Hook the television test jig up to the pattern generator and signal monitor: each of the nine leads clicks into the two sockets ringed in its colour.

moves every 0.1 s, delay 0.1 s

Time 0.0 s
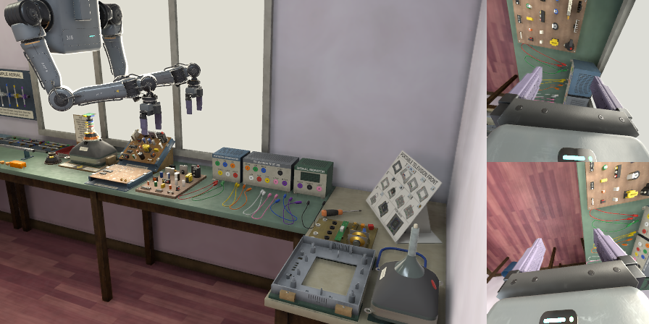C519 R399627730500600500540500592094e314584702 L438624819500600500540500592094e349587815

hold
B500500499
B501501495
B501502490
B502503485
B502504481
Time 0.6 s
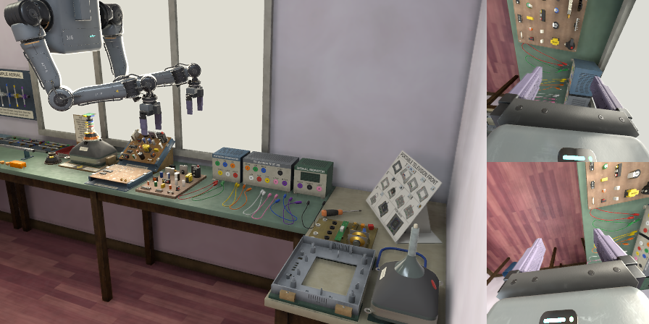C519 R399627728500600500541500591094e313584702 L439624817500600500541500591094e350587815

B503505477
B504506472
B504507467
B504507462
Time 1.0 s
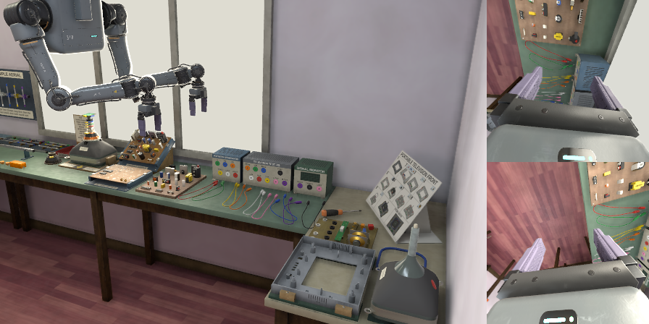C519 R399627723500600500548500588094e312584703 L445624809500600500548500588094e356587813

B505508458
B506509454
B507510451
B507511447
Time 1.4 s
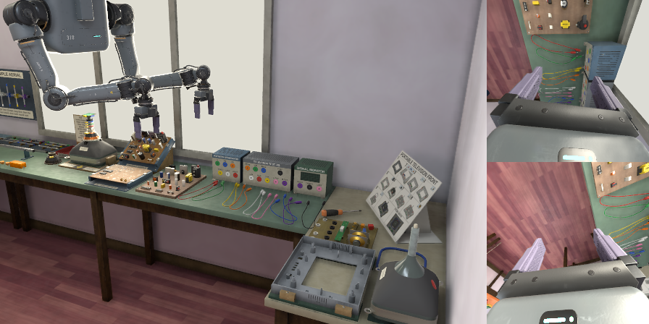C519 R397627714500600500559500581094e308584705 L454624793500600500559500581094e367587808

B507511443
B508512439
B508513436
B509513433
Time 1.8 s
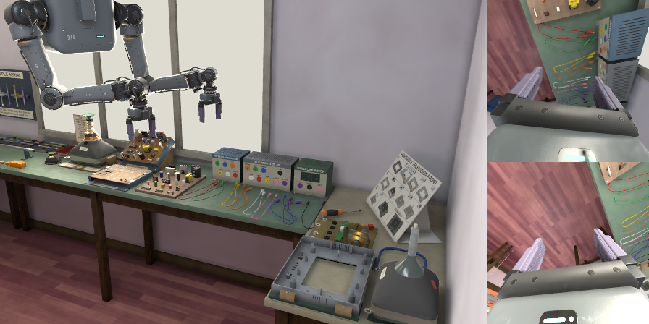C519 R393627701500600500572500569094e304584709 L463624769500600500572500570094e380587799

B509513430
B509514428
B510515426
B510516423
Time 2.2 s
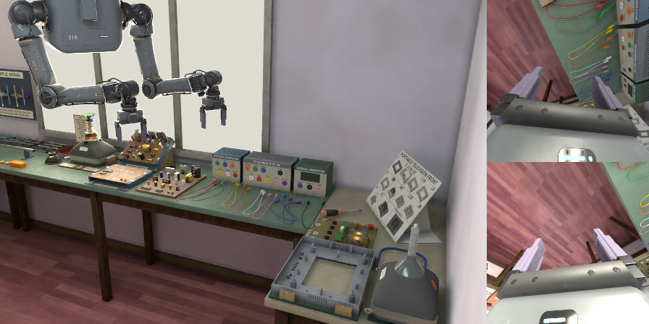C519 R386627687500600500585500552094e300584714 L468624739500600500585500553094e394587786

B511516421
B511515420
B511515418
B511516417
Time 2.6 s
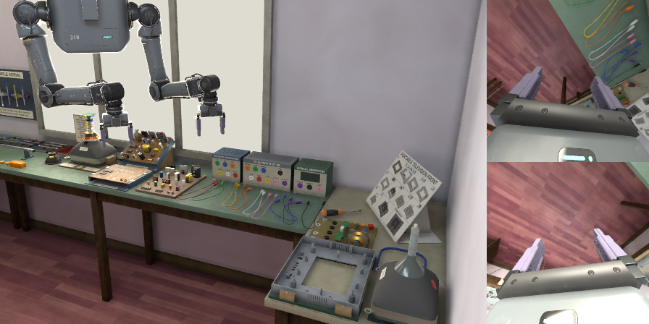C519 R374627674500600500595500530094e297584720 L467624704500600500595500530094e405587768

B511517416
B511517416
B511516416
B511516416
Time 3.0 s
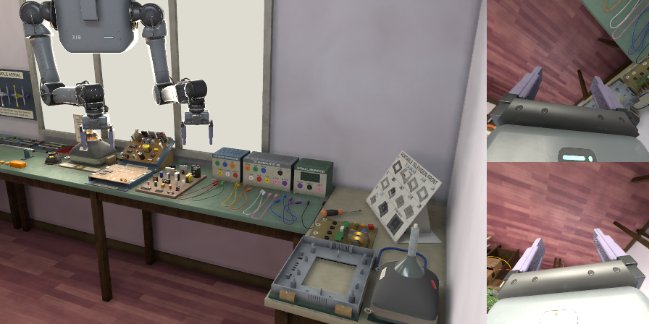C519 R358627663500600500600500505094e296584728 L455624668500600500600500505094e413587746

B512516415
B512517415
B511517416
B511516418
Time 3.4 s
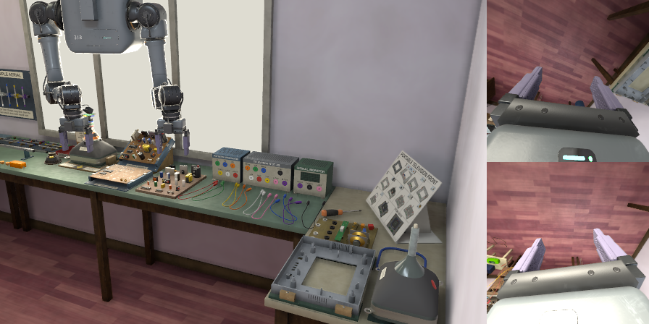C519 R339627657500600500598500478094e296584735 L434624636500600500598500478094e414587722

B511515420
B510515421
B510515422
B510515424
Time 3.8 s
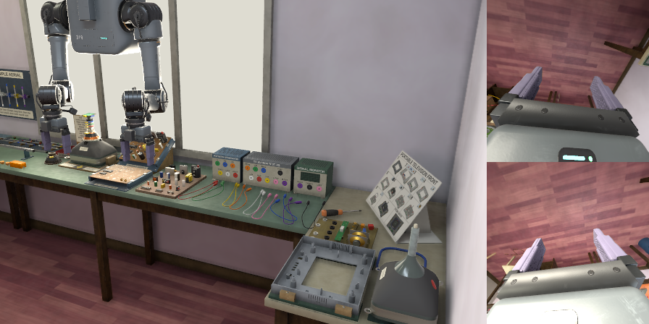C519 R321627655500600500589500455094e299584743 L408624612500600500589500455094e409587700

B510515426
B509514429
B509513432
B509513435
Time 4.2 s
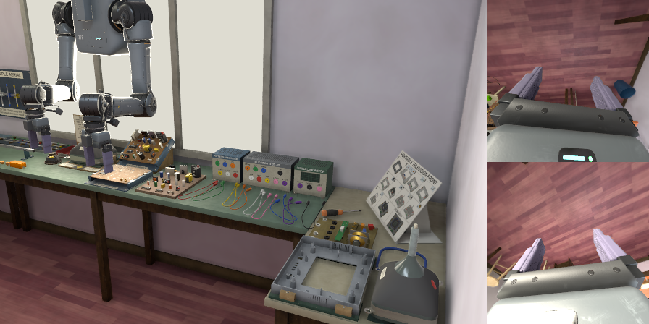C519 R304627658500600500576500435094e302584748 L379624596500600500576500435094e400587682

B508513438
B507512442
B507511445
B507510448
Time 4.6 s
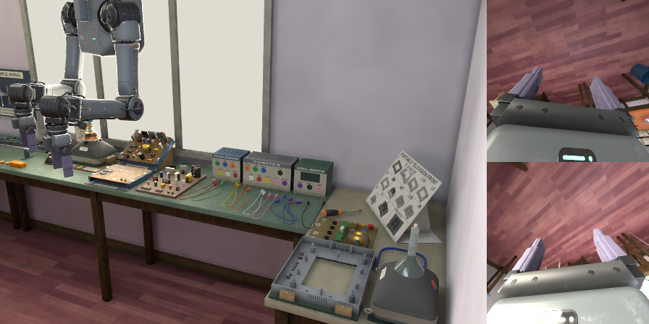C519 R291627664500600500562500422094e307584752 L352624588500600500563500422094e390587668

B506509453
B505508457
B505508461
B505507465
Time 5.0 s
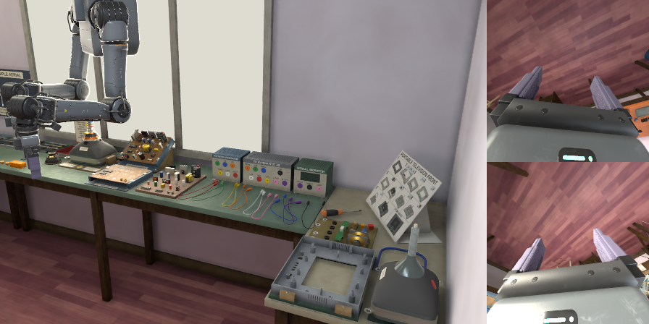C519 R281627670500600500550500413094e310584755 L331624586500600500550500413094e380587659

B504506470
B503505474
B502504479
B502504483
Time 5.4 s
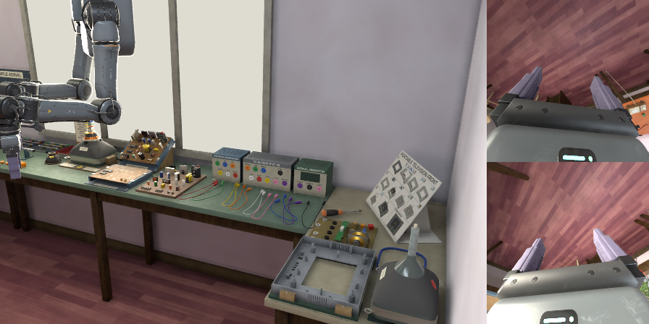C519 R276627674500600500541500409094e312584756 L316624586500600500541500409094e373587654

B501503488
B501501493
hold
B500500497
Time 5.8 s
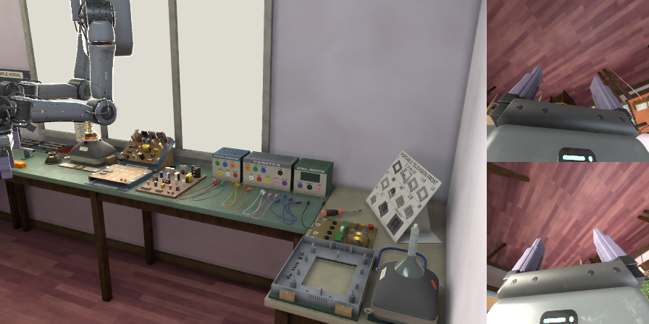C519 R274627676500600500538500407094e314584757 L311624587500600500538500407094e370587653

B498500493
B497499488
B496499483
B495499478
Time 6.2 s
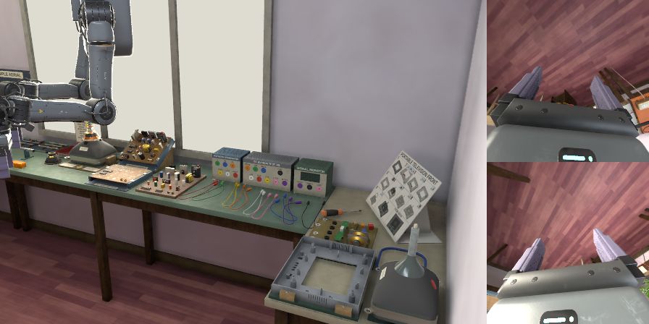C519 R273627679500600500536500407094e315584758 L309624588500600500536500407094e369587653

B494499474
B493498470
B492498465
B491498460
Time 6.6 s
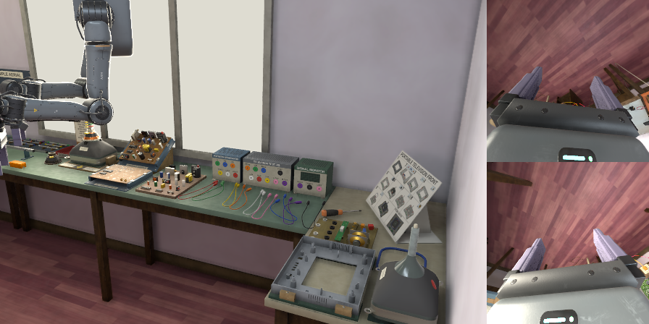C519 R272627687500600500528500404094e320584763 L300624594500600500528500404094e365587654

B490498456
B489498453
B488497449
B487497445
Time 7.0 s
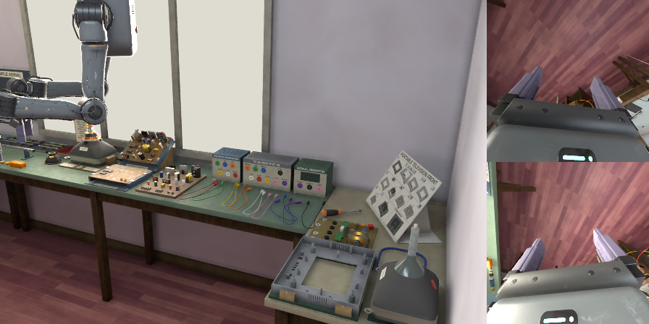C519 R271627701500600500515500401094e329584770 L287624605500600500515500401094e360587656

B486497441
B486497438
B485497435
B484497432
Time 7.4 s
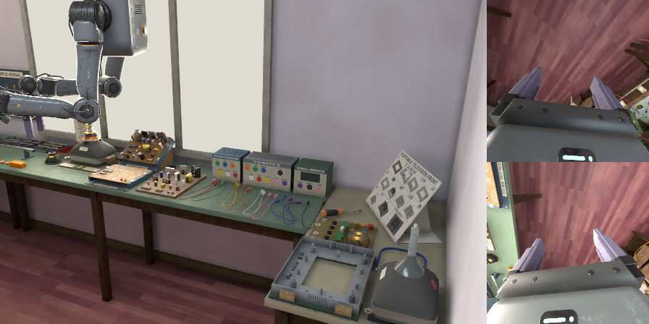C519 R274627721500600500497500400094e343584778 L272624624500600500497500400094e352587660

B484497429
B483497427
B482497424
B482496422
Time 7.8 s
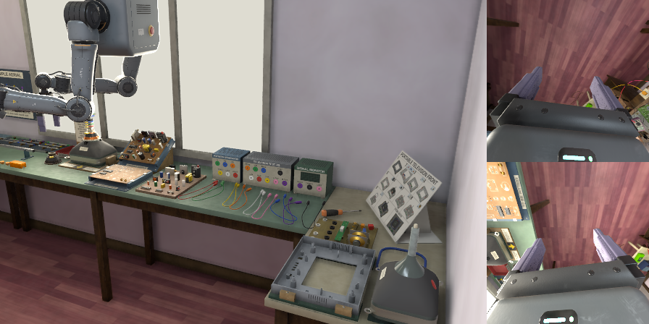C519 R281627743500600500476500403094e361584784 L258624649500600500476500403094e345587667

B482496421
B482496420
B481497418
B480497416
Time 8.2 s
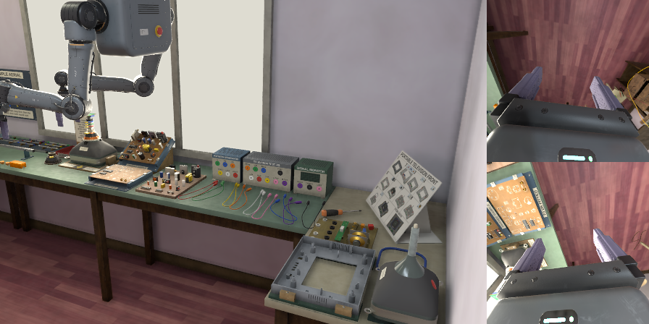C519 R295627766500600500453500412094e383584786 L250624680500600500453500412094e338587676

B480496415
B481496416
B481497416
B480497415
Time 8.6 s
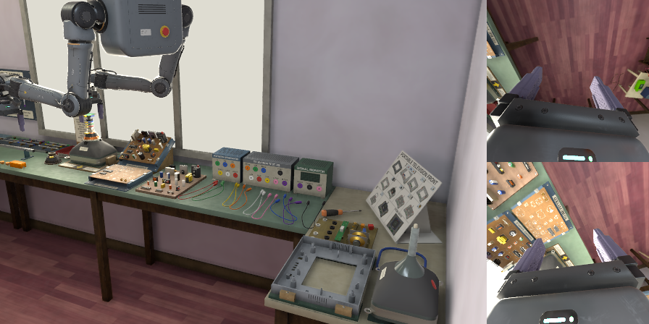C519 R316627785500600500431500427094e406584782 L250624714500600500431500427094e334587688

B480496415
B481496416
B481496417
B481497419
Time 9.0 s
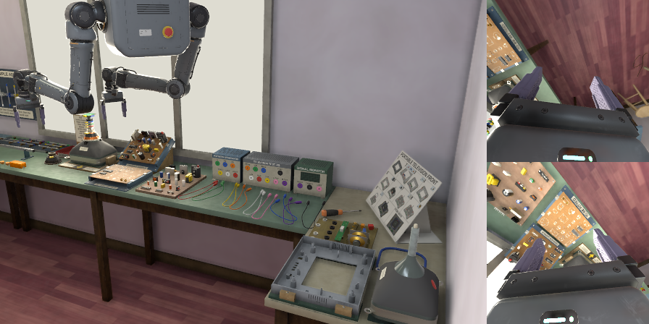C519 R341627799500600500415500448094e427584772 L258624747500600500415500448094e333587700

B481497420
B482496422
B482496423
B483497425
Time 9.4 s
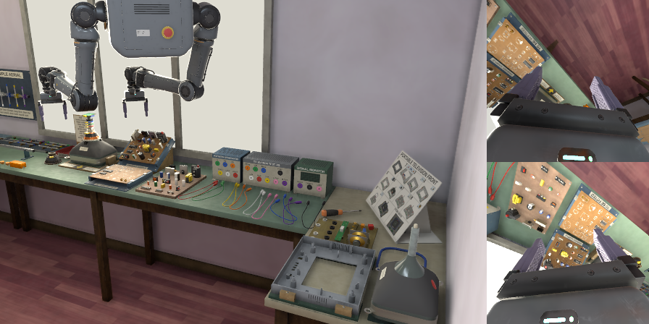C519 R367627805500600500404500470094e443584758 L274624776500600500405500470094e335587711

B483497428
B484497431
B485497433
B485497436
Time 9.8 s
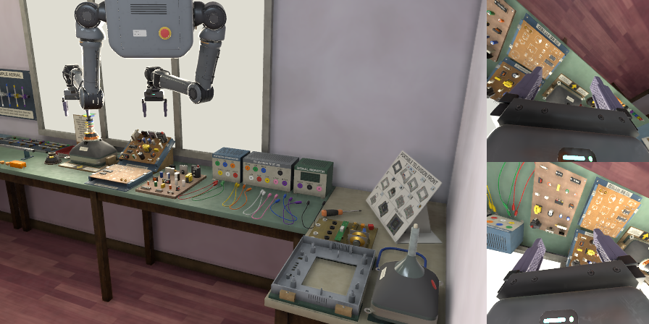C519 R391627805500600500400500493094e455584742 L294624797500600500400500493094e339587721

B486497440
B487497443
B488497446
B489497450
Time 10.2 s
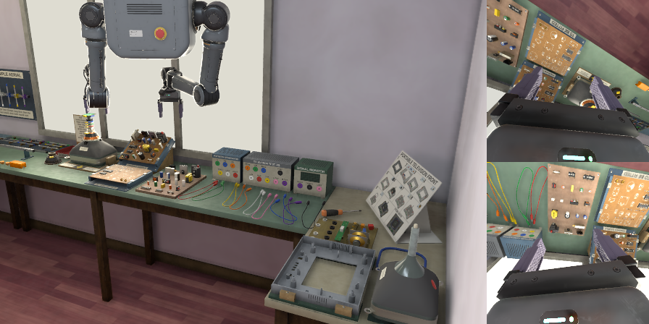C519 R411627801500600500401500512094e462584727 L315624811500600500401500512094e344587728

B489498455
B490498459
B491498463
B493498467
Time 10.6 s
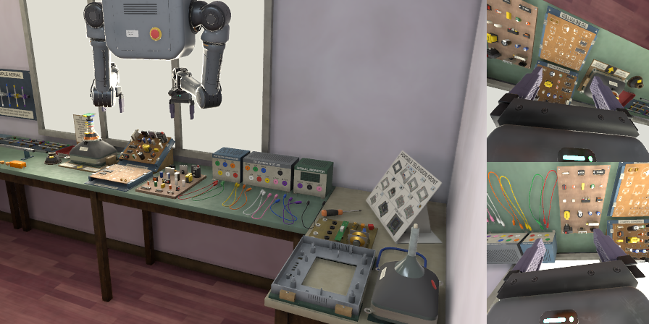C519 R426627795500600500403500526094e466584715 L332624819500600500403500526094e349587733

B494499471
B495499476
B495499481
B496499485
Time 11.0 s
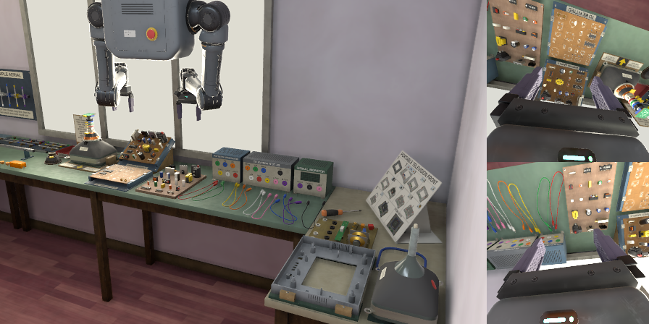C519 R434627790500600500406500535094e467584707 L343624823500600500406500534094e352587735

B498499490
B499500495
hold
hold
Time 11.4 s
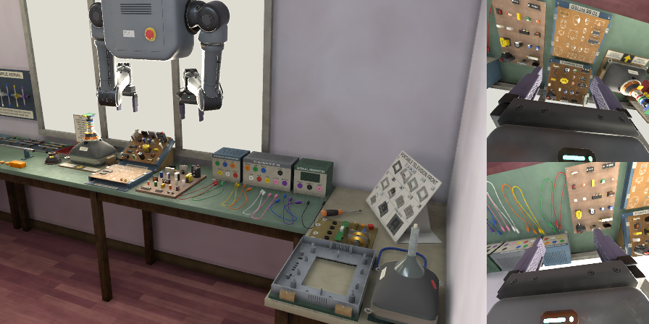C519 R438627788500600500407500538094e467584704 L347624825500600500407500538094e353587736

hold
hold
hold
Le490499502
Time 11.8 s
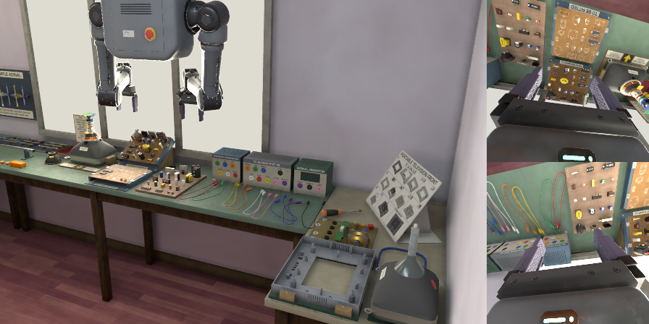C519 R437627788500600500407500538094e467584704 L347624824500600500407500538094e353587736

Le484498503
Le484498504
Le485497505
Le485496506
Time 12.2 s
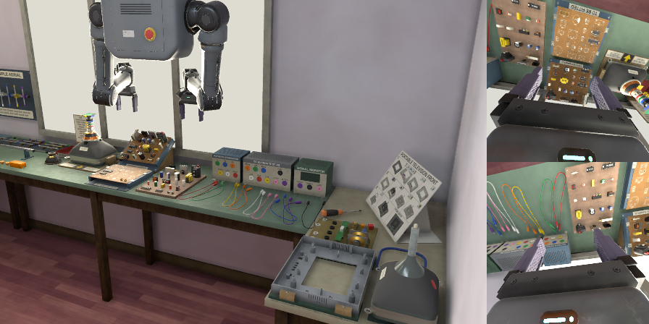C519 R437627788500600500407500538094e467584704 L347624824500600500407500538094e348586737

Le485496507
R503501497500500500460 L500499499501500500500e488498504
R511501489502500499460 L499496497503500498500
R520503480503500498460 L498493493506501497500
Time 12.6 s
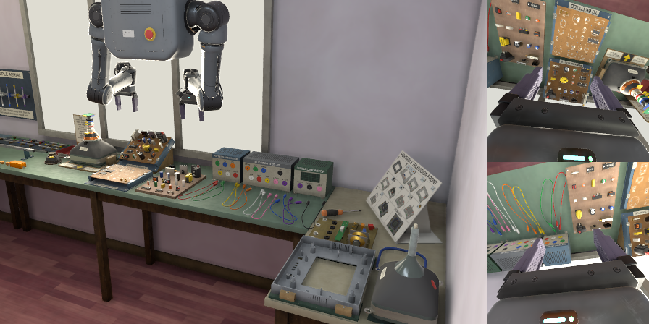C519 R438627788500600501407500538094e467584703 L347623824500600502407500538094e342585739

R529505471505500498500 L497490489510501495500
R535505466506501498460 L495487488513501494500
R538506464506501497460 L495486487513500494500
R537505465506500497467 L494485487513500495500
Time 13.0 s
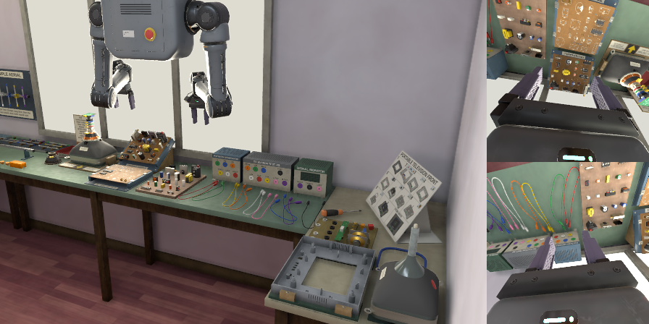C519 R452629775503600509408500539047e477587688 L345618819508598518408501539094e349587730

R536505465506500497500 L494486489512501496500
R537506464506501497500 L496490490509500497500
R537505464506501497500 L498493494506500497500
R537505464506500497500 L498496496504500498500e514498499
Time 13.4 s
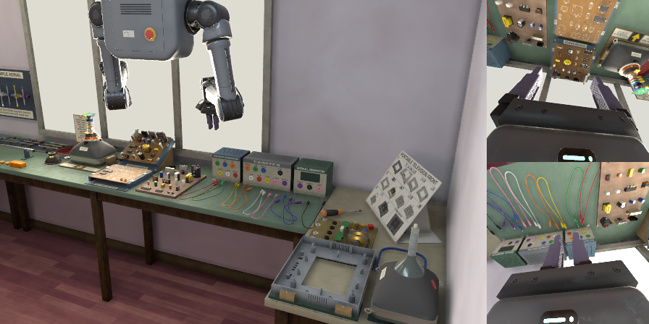C519 R469632759508598518408500539021e489585666 L343613815514593533408500539094e365588722

R537505464506500497500 L499498499
R536505465506501497500
R533505469506501498500 L500500500
R528504474505500498500
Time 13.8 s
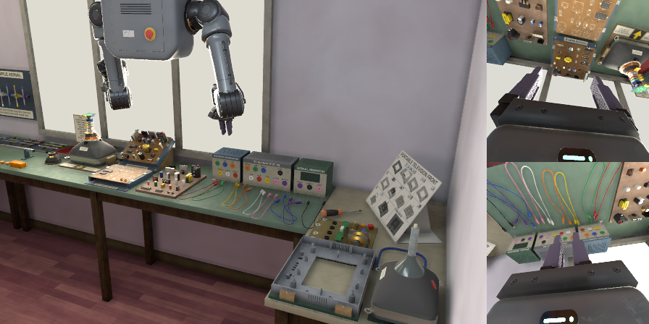C519 R485634744511596527408500539021e490577642 L343612814516592536408500539094e369587722

R520503480503500498500
R515501488
R507501495501501499500
hold
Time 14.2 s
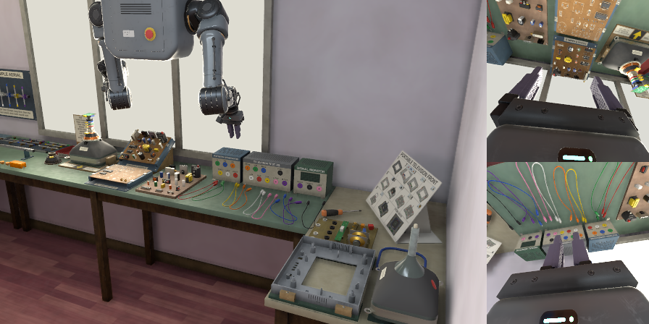C519 R493635736513594531408500540021e477571630 L343612814516592536408500539094e369587722

hold
hold
hold
hold
R500502500 L500502500
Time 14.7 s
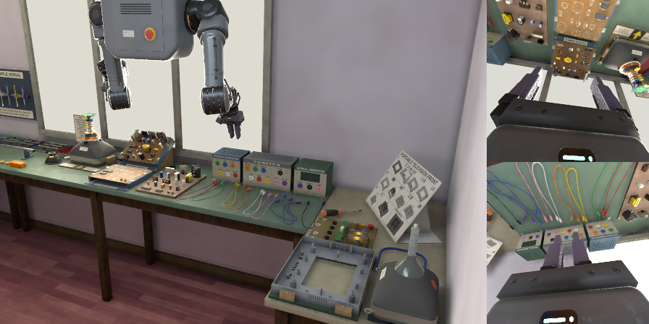C519 R494635736514594532408500540021e479571629 L343612814515592536408500539094e368587722

R500506500e500506500 L500506500e501506500
R500510500e500511500 L500510500e500512500
R500514500e500516500 L500514500e498516500
R500518500e500518500 L500518500e500518500
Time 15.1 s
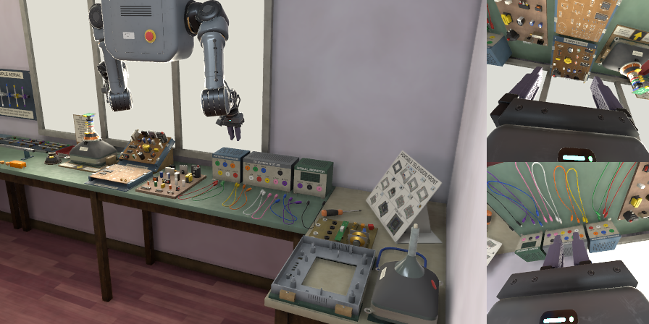C519 R494638736514594531408500540021e479573629 L343615814515592536408500539094e369590722

R500522500e500520500 L500522500e503520500
R500525500e501521500 L500526500e507520501
R500524500e501521500 L500525500e505520501
R500521500e500520500 L500521500e500520500
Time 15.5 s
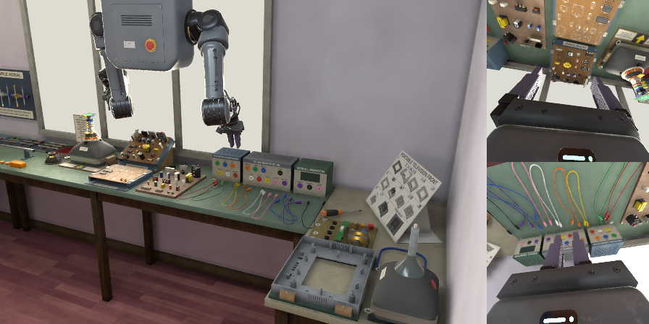C519 R493647736514594532408500540021e479582629 L343625814515592536408500539094e371598722

R499520500e500520500 L499519500e499520500
R499520500e500520500 L500519500e500520500
R501519500e500520500 L501519500e499520500
R501519500e500520500 L500520500e499520500
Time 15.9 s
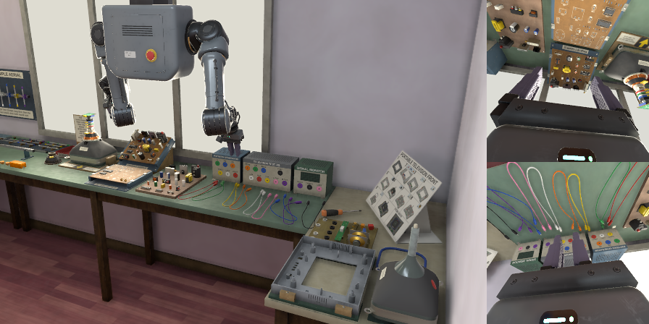C519 R493657736514594531408500540021e479591629 L343634814515592536408500539094e371607722

R500519500e500520500 L500519500e499520500
R500520500e500520500 L500520500e501520500
R500520500e500520500 L500520500e500520500
R500521500e500520500 L500520500e500520501
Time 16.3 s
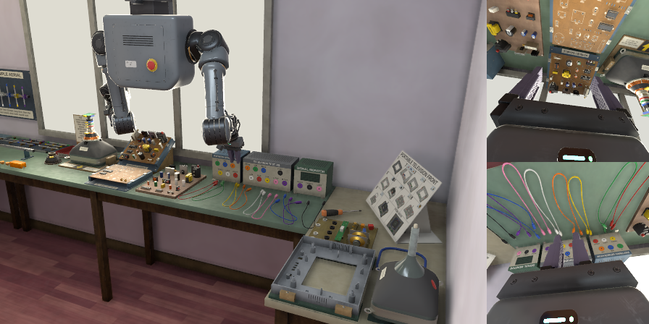C519 R494665736514594532408500540021e479600629 L343643814515592536408500539094e371616722

R500520500e500520500 L500519500e499520500
R500520500e500520500 L500520500e500520500
R500519500e500520500 L500519500e499520500
R500519500e500520500 L500520500e500520500
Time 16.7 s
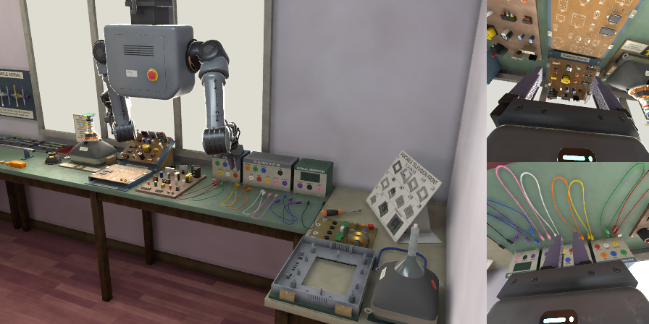C519 R494675736514594532408500540021e479609629 L343652814515592536408500539094e371625722

R500520500e500520500 L500520500e500520500
R500520500e500520500 L500520500e500520500
R500520500e500520500 L500520500e500520500
R500519500e500520500 L500519500e499520500
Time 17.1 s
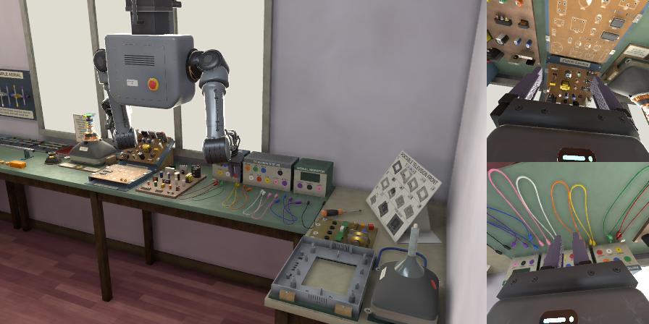C519 R494683736514594531408500540021e479618629 L343661814515592536408500539094e371634722

R500519500e500520500 L500519500e499520500
R500519500e500520500 L500519500e499520500
R500520500e500520500 L500520500e500520500
R500518500e499520500 L500518500e498520500
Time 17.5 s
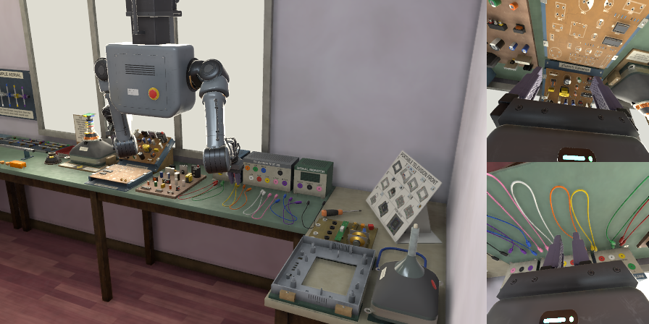C519 R494692736514594531408500540021e479627629 L343669814515592536408500539094e371643722

R500514500e498520499 L500515500e493521499
R499510500e498515499 L499510500e493516499
R499505500e500507500 L500505500e497508500
R500502500e501501500
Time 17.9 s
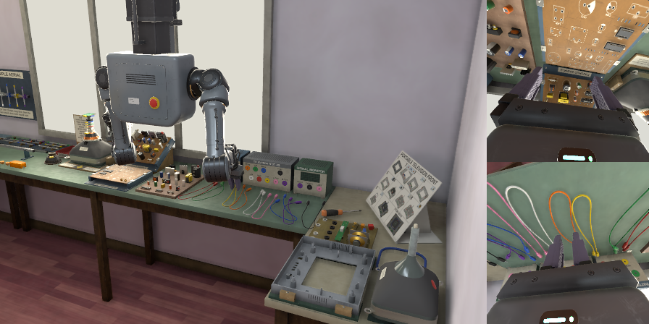C519 R493699736514594532408500540021e478635629 L343676814515592536408500539094e369651722

Re500499500
hold
hold
hold
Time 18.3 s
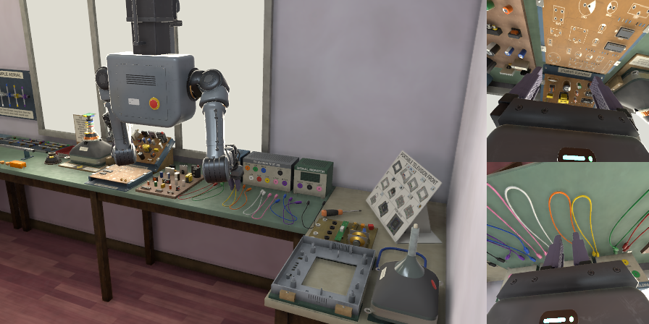C519 R493699736514594532408500540021e478635629 L343676814515592536408500539094e369651722

R500500500500500500492
hold
hold
hold
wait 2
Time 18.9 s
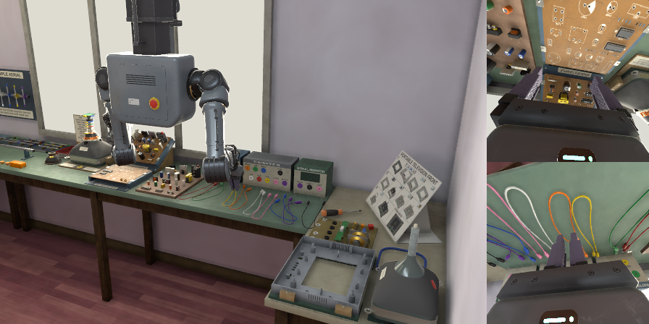C519 R493699736514594532408500540013e478635629 L343676814515592536408500539094e369651722

R500502506500497500500
R500505518499494500500
R500508532499490500500
R501510544498486501500
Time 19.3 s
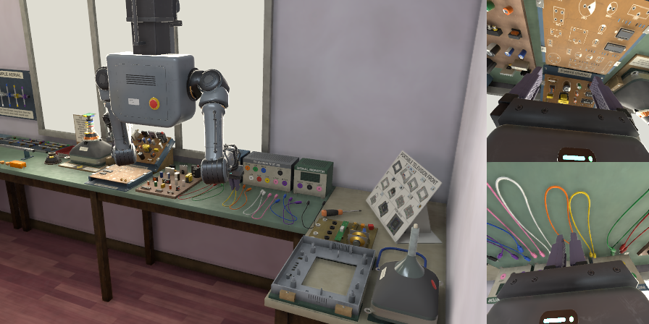C519 R493701741512594532406500534013e477638633 L343676814515592536408500539094e369651722

R500512550498483501500
R499513552498483501500
R500512545498485500500
R501511534498488500500
